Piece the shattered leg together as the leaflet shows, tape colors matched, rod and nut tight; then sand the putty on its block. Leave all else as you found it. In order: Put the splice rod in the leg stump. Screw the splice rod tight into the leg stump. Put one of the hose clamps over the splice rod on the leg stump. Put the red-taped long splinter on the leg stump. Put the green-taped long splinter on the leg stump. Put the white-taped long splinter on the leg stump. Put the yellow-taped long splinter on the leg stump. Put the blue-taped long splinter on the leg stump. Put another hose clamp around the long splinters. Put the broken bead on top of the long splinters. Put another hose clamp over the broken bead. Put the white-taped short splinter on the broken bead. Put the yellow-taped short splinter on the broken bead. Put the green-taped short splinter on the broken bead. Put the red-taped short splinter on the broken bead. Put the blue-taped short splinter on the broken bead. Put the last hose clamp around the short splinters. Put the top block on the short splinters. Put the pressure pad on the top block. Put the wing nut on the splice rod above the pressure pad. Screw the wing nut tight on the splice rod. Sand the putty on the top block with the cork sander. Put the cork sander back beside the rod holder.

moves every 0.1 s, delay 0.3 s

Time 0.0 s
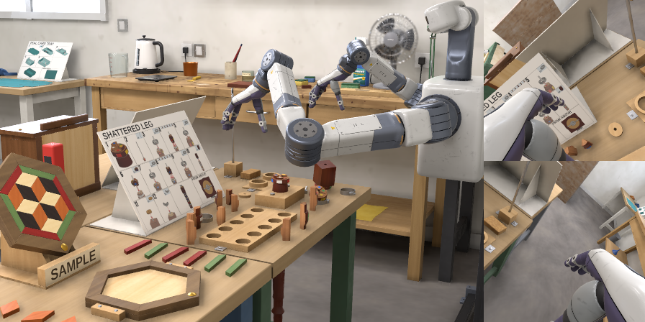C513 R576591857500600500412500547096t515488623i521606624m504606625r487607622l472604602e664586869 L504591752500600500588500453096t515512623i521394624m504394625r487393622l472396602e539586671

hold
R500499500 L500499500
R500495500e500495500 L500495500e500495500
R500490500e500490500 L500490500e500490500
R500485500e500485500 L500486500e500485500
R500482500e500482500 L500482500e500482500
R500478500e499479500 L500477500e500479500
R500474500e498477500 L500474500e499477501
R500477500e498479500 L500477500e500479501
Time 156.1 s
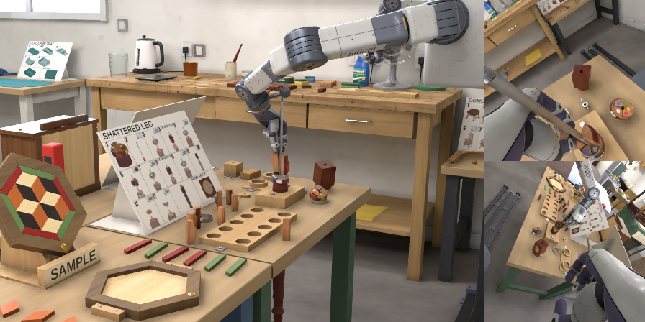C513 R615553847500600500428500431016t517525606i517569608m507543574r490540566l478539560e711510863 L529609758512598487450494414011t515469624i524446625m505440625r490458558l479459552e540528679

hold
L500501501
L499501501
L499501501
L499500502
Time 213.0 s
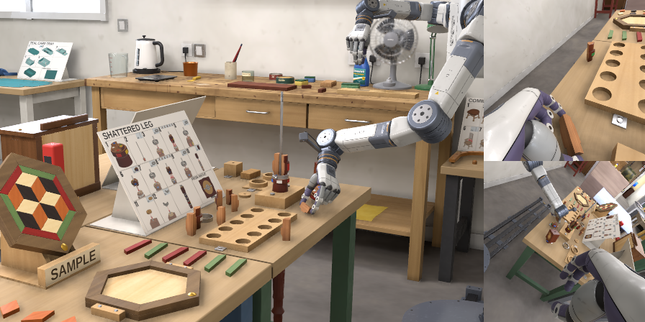C513 R611553887500600500456500410030t514526625i521578626m504563626r490543556l478542551e696510935 L549645726451586485471499596046t515496624i515416625m506455563r490457556l478458551e630580714

Lm500501505r501502504l501502503
Ll501501503
Lm500500502r500500502
Lr499500502l500500501
Ll500500501
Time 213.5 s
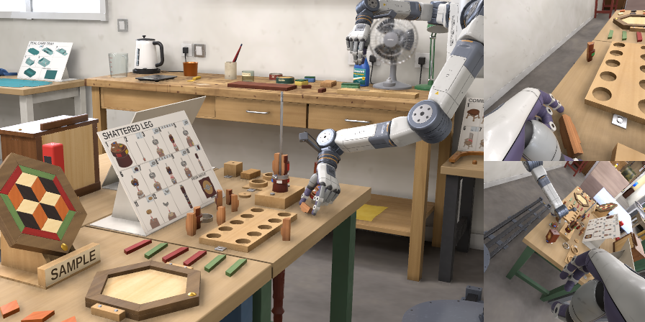C513 R611553887500600500456500410030t514526625i521578626m504563626r490543556l478542551e696510935 L549645726451586485471499596053t515500624i515406626m506456573r491461563l479462557e630579714

L501499500500502500500r500499501l500500501
L501494500500506499500r500499501
L501489499501510498500
L501483498501514498500
L502480498501517497500
L505478498500520497500
L508476497500523497500
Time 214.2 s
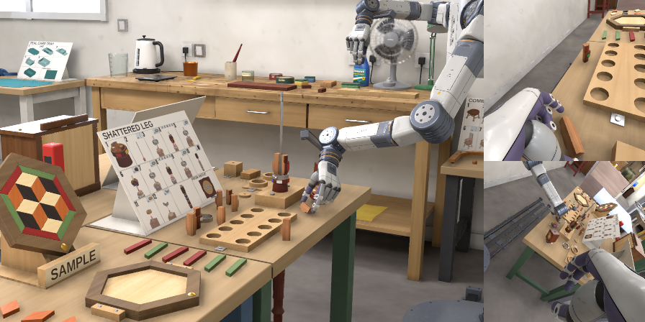C513 R611553887500600500456500410030t514526625i521578626m504563626r490543556l478542551e696510935 L550642726451587489478500598053t515500624i515407626m506456574r490460566l479461559e631579710

L513474497500526496500e513476455
L516472497499528495500e513470453
L517471497498530495500e514466455
L518471497498531495500e514462457
L518471497498530495500
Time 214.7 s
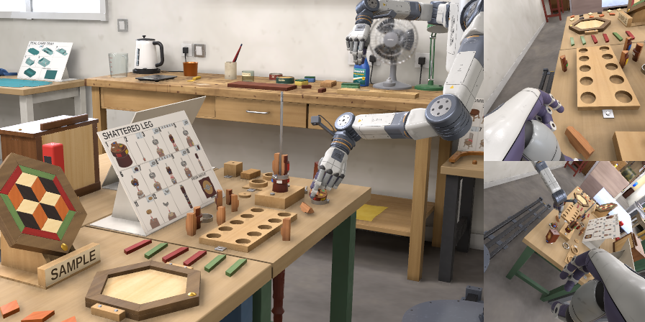C513 R611553887500600500456500410030t514526625i521578626m504563626r490543556l478542551e696510935 L553631725456589508516499599053t515500624i515407626m506456574r490460566l479461559e637571691

L518471497498530496500
L517470498497530496500
L517470498497530497500
L517470498497530497500
L518471498496530497500
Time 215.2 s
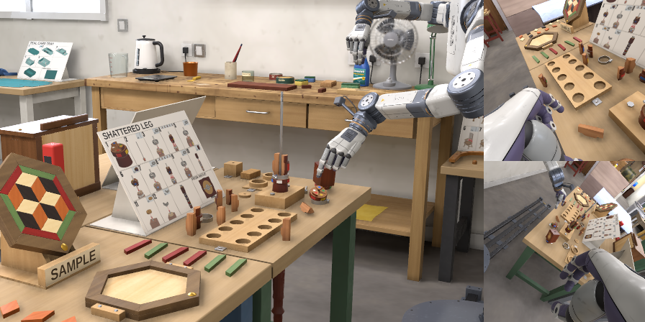C513 R611553887500600500456500410030t514526625i521578626m504563626r490543556l478542551e696510935 L563616725472593523564500577053t515500624i515407626m506456574r490460566l479461559e644552670

L518471498496530498500
L517471499496530499500
L517470499496530499500
L517470499495530499500
L518470499495530500500
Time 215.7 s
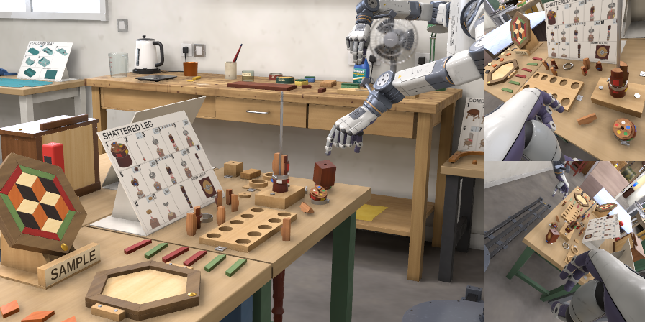C513 R611553887500600500456500410030t514526625i521578626m504563626r490543556l478542551e696510935 L573600724491596526595500532053t515500624i515407626m506456574r490460566l479461559e651528658

L518471499496530501500
L518471499496530501500
L518471499496530501500
L519472499496530502500e515473502
L519471499496531502500
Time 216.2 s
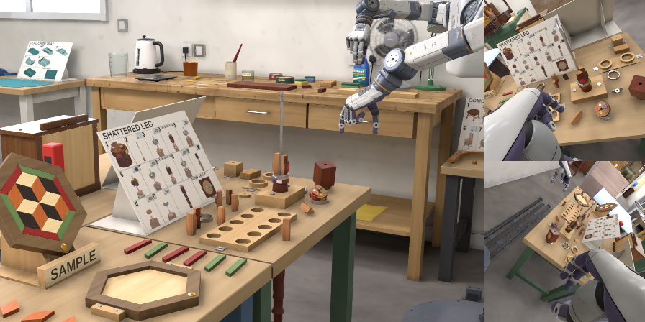C513 R611553887500600500456500410030t514526625i521578626m504563626r490543556l478542551e696510935 L583585723504598518598500479053t515500624i515407626m506456574r490460566l479461559e660506654

L519470500496531503500
L519471500497530503500
L519473500498529503500
L518474499498528502500
L516477499498525502500
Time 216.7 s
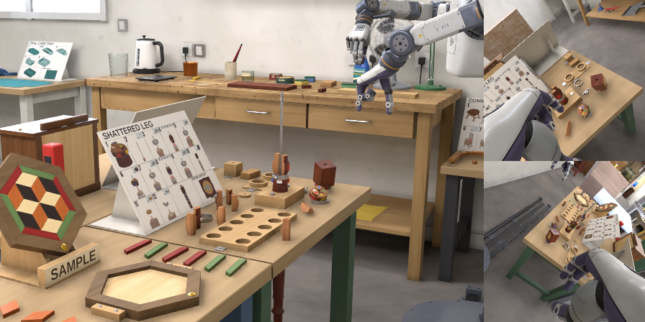C513 R611553887500600500456500410030t514526625i521578626m504563626r490543556l478542551e696510935 L593570722506600507573500432053t515500624i515407626m506456574r490460566l479461559e668492655

L514480499499521502500
L512484499499518502500
L509487499499515501500
L507490499500511501500
R500500500 L505494500500507500500
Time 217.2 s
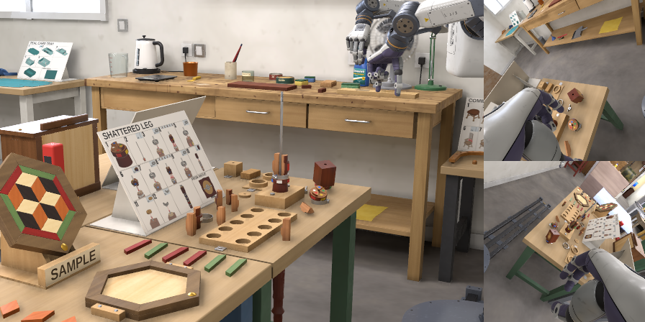C513 R611553887500600500456500410030t514526625i521578626m504563626r490543556l478542551e696510935 L602557722502600501535500406053t515500624i515407626m506456574r490460566l479461559e674491655

L502497500500503500500
L500499500
hold
hold
B500501500
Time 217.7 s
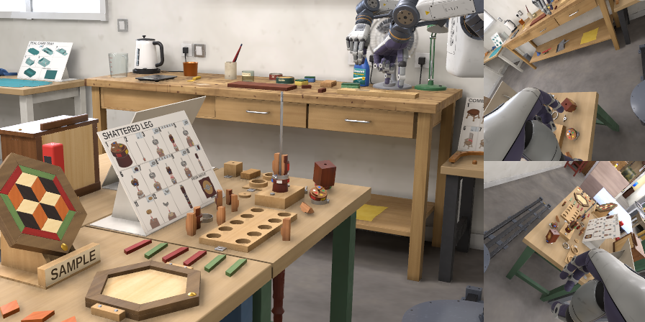C513 R611553887500600500456500410030t514526625i521578626m504563626r490543556l478542551e696510935 L605552722500600500518500402053t515500624i515407626m506456574r490460566l479461559e675491655

B502506500
B505513500
B508522500
B511531500
B514539500
B516545500
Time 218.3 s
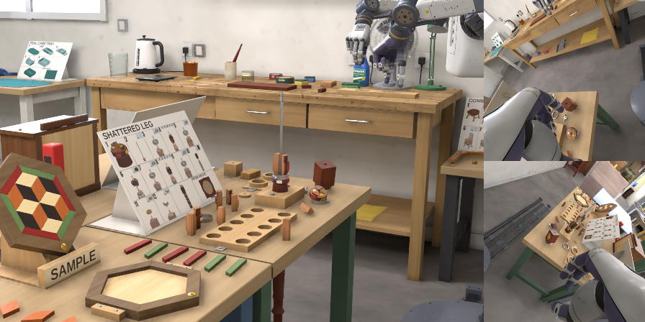C513 R610553886500600500456500410030t514526625i521578626m504563626r490543556l478542551e695510932 L604552720500600500518500402053t515500624i515407626m506456574r490460566l479461559e674491653

B518550500
B520555500
B521559500
B523562500
B523563500
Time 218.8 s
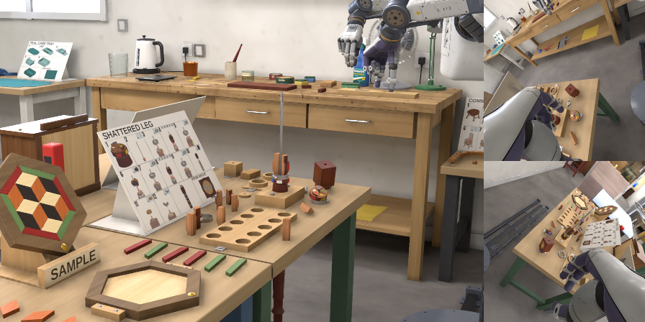C513 R599553864500600500456500410030t514526625i521578626m504563626r490543556l478542551e684510911 L593552698500600500518500402053t515500624i515407626m506456574r490460566l479461559e663491632

B523564500
B523562500
B522561500
B521559500
B520555500
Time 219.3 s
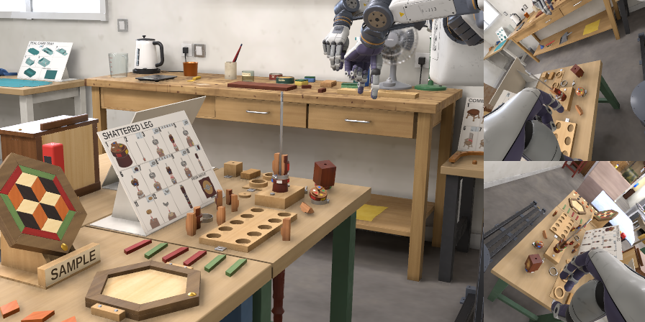C513 R581553831500600500456500410030t514526625i521578626m504563626r490543556l478542551e667510879 L576553666500600500518500402053t515500624i515407626m506456574r490460566l479461559e645491600

B518549500
B516543500
B514538500
B510530500
B508522500
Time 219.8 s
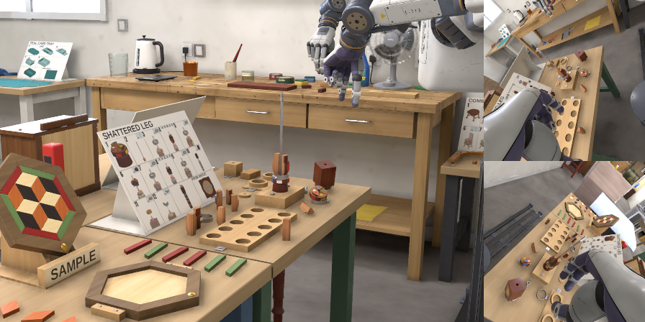C513 R565552801500600501456501410030t514526625i521578626m504563626r490543556l478542551e651510849 L560553636500600500518500402053t515500624i515407626m506456574r490460566l479461559e630491570

B505513500
hold
hold
hold
hold
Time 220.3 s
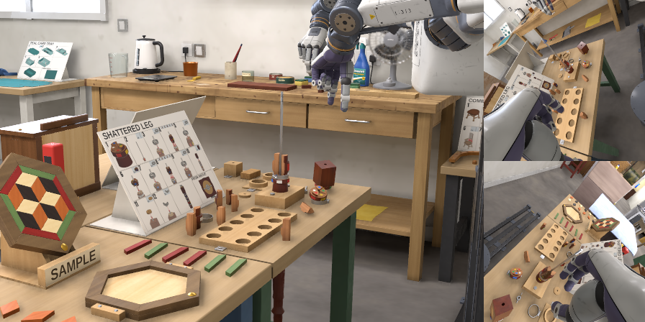C513 R558552787500600501456501410030t514526625i521578626m504563626r490543556l478542551e643510835 L552553621500600500518500402053t515500624i515407626m506456574r490460566l479461559e622491556

hold
hold
Li500499500
Lt500503500i500496500
Lt500507500i500492499
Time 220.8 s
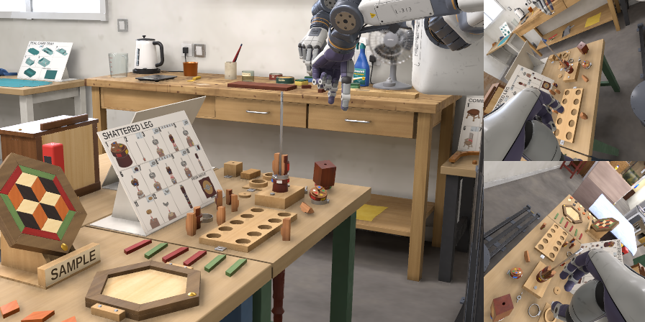C513 R559553788500600500456500410030t514526625i521578626m504563626r490543556l478542551e644510835 L553552623500600500518500402053t515500624i515407626m506456574r490460566l479461559e622491556

Lt500510499i500490498
Lt500509499
hold
hold
hold
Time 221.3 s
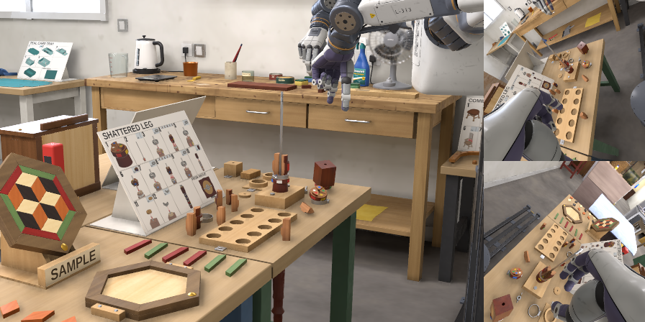C513 R558553788500600500456500410030t514526625i521578626m504563626r490543556l478542551e643510835 L553552622500600500518500402064t515507624i515398625m506456574r490460566l479461559e622491556

hold
hold
R508500502500502500500 L498499508500498500500t500497501i500505502
R518500505500505500500 L495499518500495500500t500489501i500518497
R531500510500509500500 L492498532500491500500t500489501i500516498
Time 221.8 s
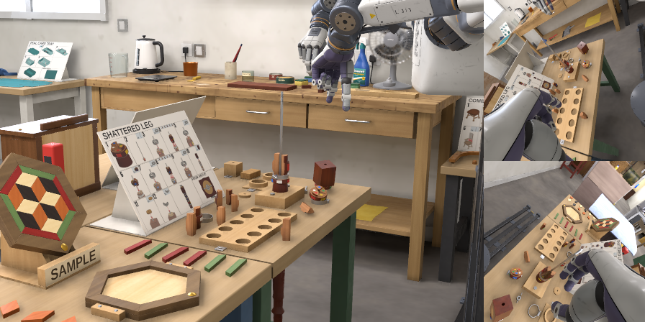C513 R558553788500600500456500410030t514526625i521578626m504563626r490543556l478542551e643510835 L553552622500600500518500402072t515512623i515395624m506456574r490460566l479461559e622491556

R542500514500511500500 L489497542500488500500t500489500i500511493
R547500516500513500500 L487497550500486500500t500491495i501512484
R545500514500513500500e560500477 L486497552500485500500t500489489i501511486
R540500512500511500500e552502474 L484496553500484500500t501488483i501503492
R534500511500509499500 L483496553500484501500t501490487i500501498
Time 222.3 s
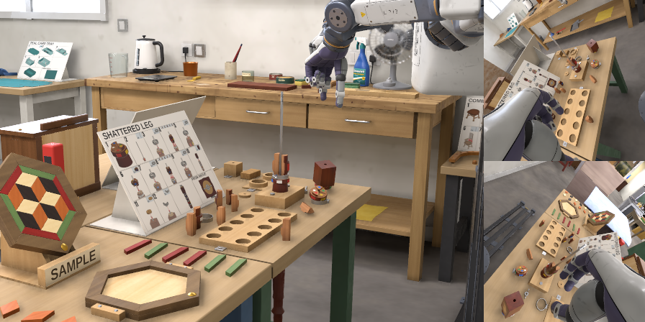C513 R570553792500600500446500416030t514526625i521578626m504563626r490543556l478542551e659509832 L549552634500600500529500404050t515500624i515413621m506456574r490460566l479461559e613498555

R528500510499508499500 L484496554500484501500t499497498i500503499m500500499r500500499
R522501508499506499500 L485496554500484500500t500499499i500501500m500501500r500501500
R517501506500504500500 L485496555500484500500t500499499i500502500m500501500r500500499
R511500504500503500500 L486497554500485501500t500496497i500503499m500500498r500500498l500499498
R505500502 L487500553500485501500t500501500i500500499m500499500r500500501l501500500
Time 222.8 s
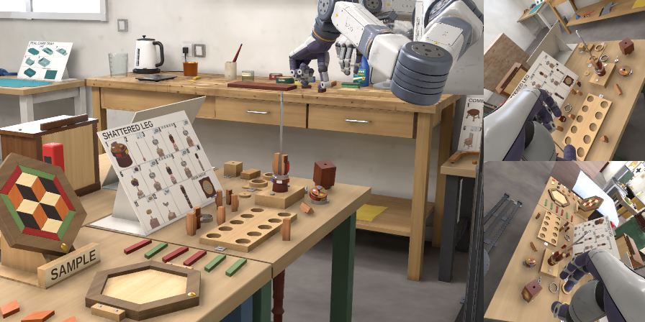C513 R590552798500600500431500428030t514526625i521578626m504563626r490543556l478542551e685509820 L542550661500600500554500416029t516484608i516424608m506456574r490460566l479461559e579533568

L488506552500483500500t500500499i500498500r500500501l500500501
R500500500 L492518549500482500500e472510555
L497530543500481501500m500500501e483514548
L503541532500482501500
L507548522500483500500
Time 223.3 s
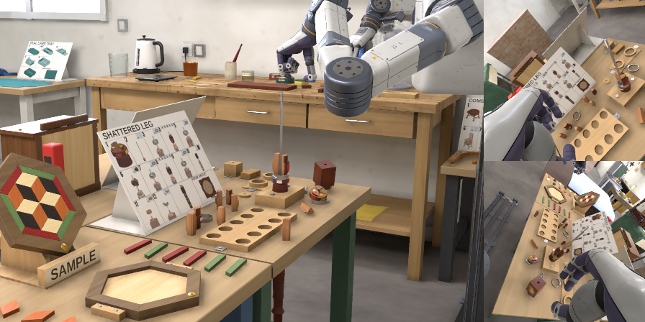C513 R595553799500600500427500431030t514526625i521578626m504563626r490543556l478542551e691509815 L535550689500600500576500435027t516483608i516425607m506456574r490460566l479461559e552541600

L509553515500484500500
L510553513500485500500
L511553513500485500500
L511552514500485501500e515527518
L510553514500485501500e516525519
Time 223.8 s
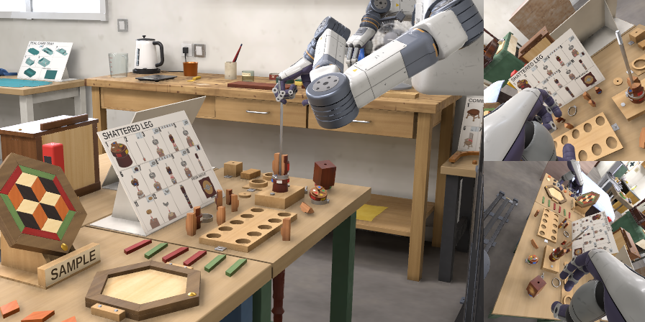C513 R595552799500600500428500431030t514526625i521578626m504563626r490543556l478542551e691509816 L536571705500600500592500462027t516482607i516424607m506456574r490460566l478461560e550553618

L510553514500485500500e518525520
L510553514500485500500e520525521
L510552514500485500500e521524522
L510552514500485500500e522523522
L510551513500485500500e523521523
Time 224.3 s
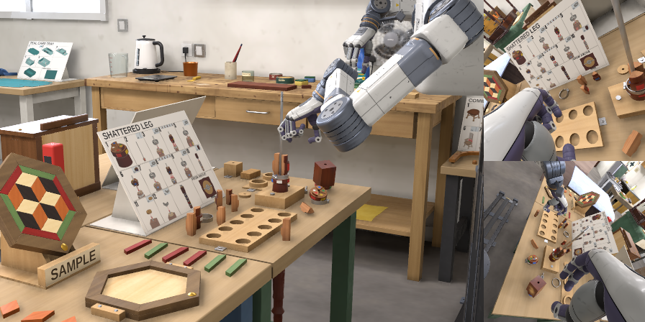C513 R595552800500600500428500431030t514526625i521578626m504563626r490543556l478542551e691509816 L541598712500600500599500488027t516483607i516424607m506456574r490460566l478461560e558567627

L509547512500486501500e521518522
L509543511500487501500e520515521
L507537510500489500500e518512519
L505532508501491500500e515509516
L503526505e511506510
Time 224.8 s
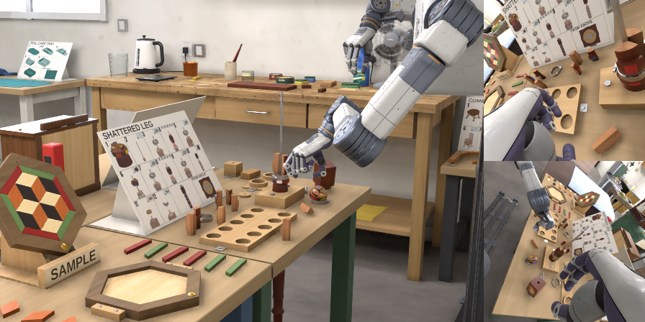C513 R595553799500600500428500431030t514526625i521578626m504563626r490543556l478542551e691509816 L546625719500600500599500515027t516483607i516424607m506456574r490460566l478461560e570578639

L502521502500498500500e507504506
L501515500e504502503
L500510500
hold
L500501500
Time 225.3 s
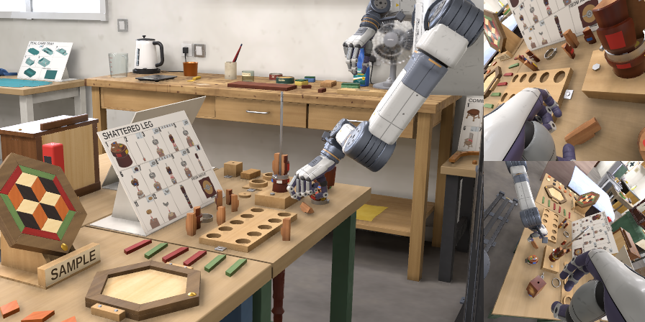C513 R595552800500600500428500431030t514526625i521578626m504563626r490543556l478542551e691509816 L548641722500600500596500528027t516483607i516424607m506456574r490460566l478461560e577583646

hold
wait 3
R500500501
hold
hold
hold
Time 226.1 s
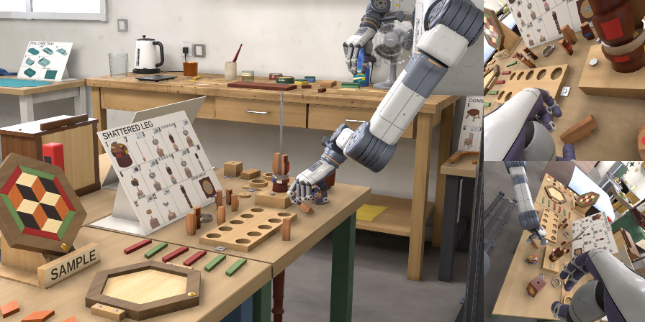C513 R595552799500600500428500431030t514526625i521578626m504563626r490543556l478542551e691509816 L549643722500600500596500528027t516483607i516424607m506456574r490460566l478461560e577583647

L500505501t500498500i500501500
L501510502t500496499i500504499m500500498r500500498l501500499
L502511502t500499500i500501500m500501500r500499500l501500500
L501509502t500497499i500503499m500500498r500500499l501500499
L500508501t501500500i500499501m500500501r500500501l500500501
L500507500
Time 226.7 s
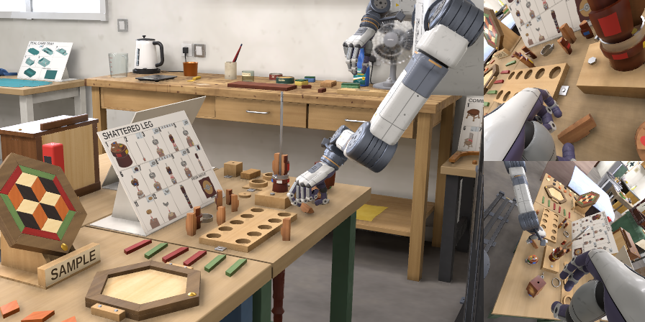C513 R595552800500600500428500431030t514526625i521578626m504563626r490543556l478542551e691509816 L549645723500600500596500528025t516481606i516425607m506456574r490460566l478461559e578583647

L500507499i500499501
L500506500t500501500
L500504500
hold
hold
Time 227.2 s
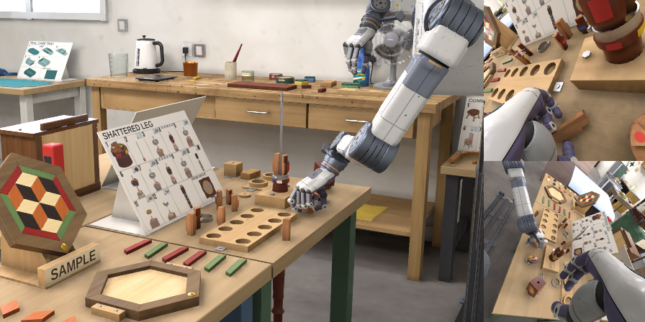C513 R595552800500600500428500431030t514526625i521578626m504563626r490543556l478542551e691509816 L549650723500600500596500528024t517480606i517426608m506456574r490460566l479461560e579584649

Lt500496500i500505500
hold
Li500505500
Lt500497500i500505500
Li500505500
Lt501498500i501505500
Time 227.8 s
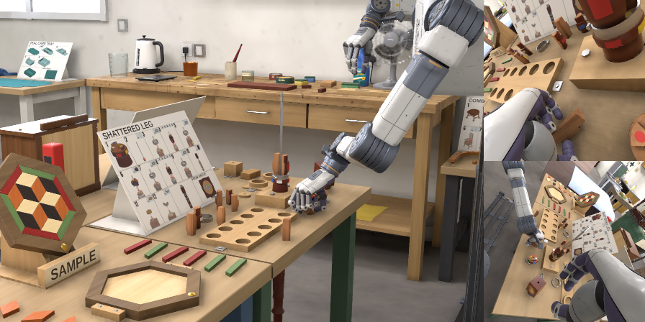C513 R595552800500600500428500431030t514526625i521578626m504563626r490543556l478542551e691509816 L549650723500600500596500528020t517478606i517430608m506456573r490460566l479461560e579584649

Lt501497500i501505500
Lt501497500i501505500
Lt500496500i500500499
Lt500499499i500502498l500500499
Lt500497499i501505498m500500497r500500497l501500497
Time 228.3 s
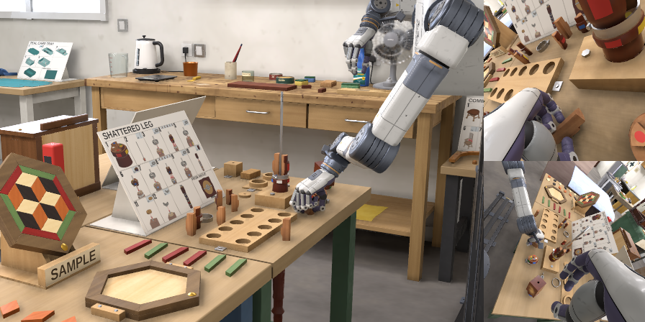C513 R595552800500600500428500431030t514526625i521578626m504563626r490543556l478542551e691509816 L549650723500600500596500528012t517474606i518436608m506456573r490460566l479461560e579584649

R500500500
Lm500500497r500500497l501500497
Lm500500497r500500497l500500497
Lm500500497r500500497
Lm500500497r500500497l500500498
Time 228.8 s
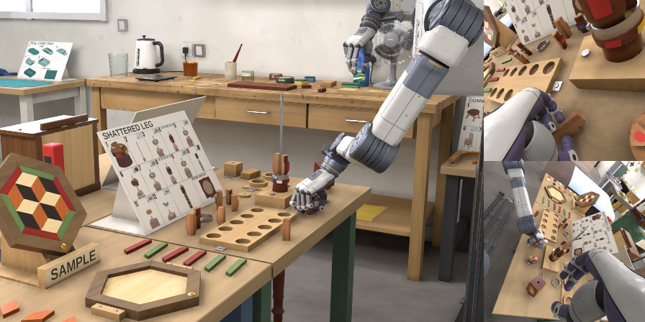C513 R595552800500600500428500431030t514526625i521578626m504563626r490543556l478542551e691509815 L549650723500600500596500528011t518472606i518437608m506456571r490460564l479461557e580584649

hold
L500501500m500500497r500499498l500499498
L500499499503501501500
L500495499506502502500
L500493498507503502500t500498498m500499499r499499499l500499499
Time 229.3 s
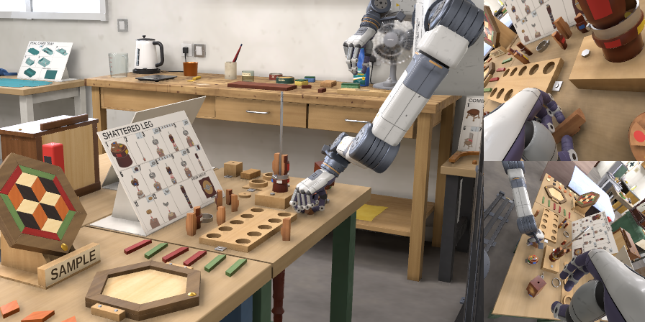C513 R595552800500600500428500431030t514526625i521578626m504563626r490543556l478542551e691509815 L549650723500600500596500528010t518472607i518436608m506456567r490460559l479461554e580584649

L501491499508504502500
L501491498508504502500t500499498i500504498m500500501l500499500
L500490499509504502500t500500499m500500502r500500501l501500501e496498480
L500486498513504503500m500500503r500500502l501501502e495496473
L500482497517506503500m500500502
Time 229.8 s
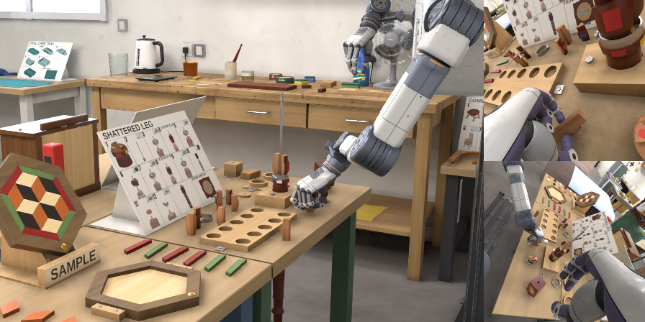C513 R595552800500600500428500431030t514526625i521578626m504563626r490543556l478542551e691509815 L549647723497599511597500523011t518472607i518437608m506455564r490458558l478459552e579585642

L499480496520508503500
L498479496523508503500
L496479495524508503500
L493480495524509502500t499498499e501488459
L489481495523509501500e500486463
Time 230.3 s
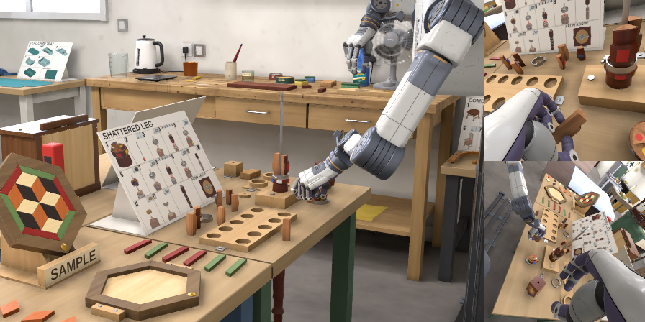C513 R595552800500600500428500431030t514526625i521578626m504563626r490543556l478542551e691509815 L549638723495592538599500513011t518473606i518437608m506456567r490459560l479460554e578583627

L485482494523509500500t500497498i501504498m500500499r500500499e503488467
L483483494524509499500t500497498i501505498l500499499e507491472
L483484493524509499500m500500498r500499498e512496477
L483484494524509498500l500499499e518502485
L483485494524509497500e525510494
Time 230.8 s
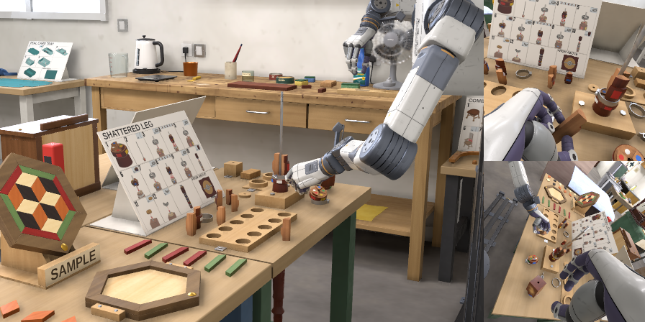C513 R595553800500600500428500431030t514526625i521578626m504563626r490543556l478542551e691509815 L544627722502568573600500497011t518472606i518437608m506456567r490459559l479460554e579577607

L483485495523509497500
L484486495522508496500
L485487496521507496500t499499499i501505498
L487488496519507496500i501504498
L489489497515506496500t499500499i500504499m500500501r500500501l501501501
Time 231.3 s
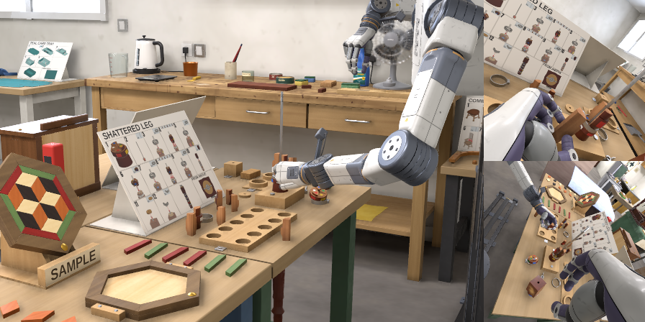C513 R595552800500600500428500431030t514526625i521578626m504563626r490543556l478542551e691509815 L536617719518533593598500481010t518471606i518436608m506456565r490458558l478459553e588579601

L491491498512505497500m500500502
L494494499509503498500r500501502
L496496499507502498500m500500502l500500501
L498498500
hold
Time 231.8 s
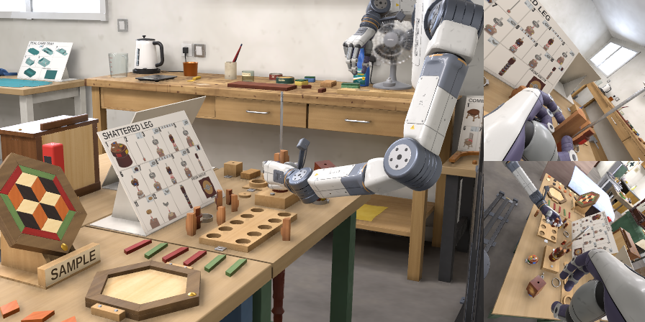C513 R595552800500600500428500431030t514526625i521578626m504563626r490543556l478542551e691509815 L530611718529505596596500471011t517472606i518437609m506456566r490458559l479460553e593585608

hold
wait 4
L500500501
hold
hold
hold
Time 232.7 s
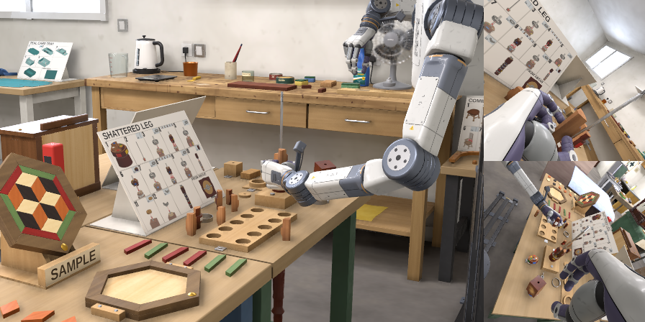C513 R595552800500600500428500431030t514526625i521578626m504563626r490543556l478542551e691509815 L529610718530500595595500470011t517472606i518437609m506456568r490459560l478460554e592585611

L501500501497499501500
L501499502494498502500
L501498503492498502500
L501499503492498502500
L501499502494498501500
L501500502496498501500
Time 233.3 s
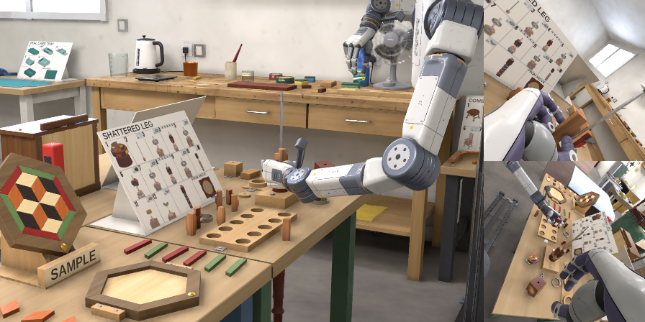C513 R595552800500600500428500431030t514526625i521578626m504563626r490543556l478542551e691509815 L529610719529506596596500471011t517472606i518437609m506456568r490459560l478460554e592585609

hold
L500500500
hold
hold
Rt500499500i502500500m500506500r500499502l500500503
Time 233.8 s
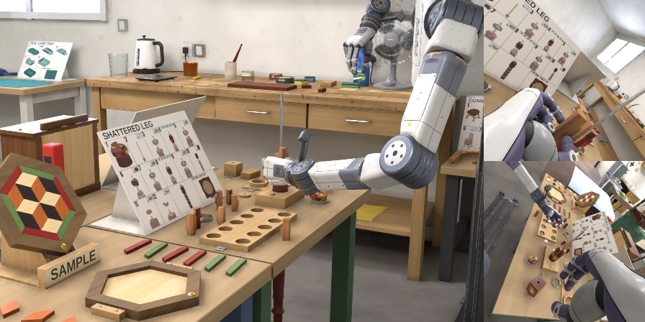C513 R595552800500600500428500431030t514526625i521578626m504563626r490543556l478542551e691509815 L530610719526514596597500474011t517472606i518437609m506456568r490459560l478460554e590583606

Rt501499500m501506500r500498506l500499504
Rt501487500i502512500m501515500r500499505l501498506
Rt501476500i501524500m501525500r500497504l501499503
Rt501471500i501523499m501533499r500498504l500500502
Rt501478499m501525499l500500502
Ri500505498m501514499
Rt500492498r500501501
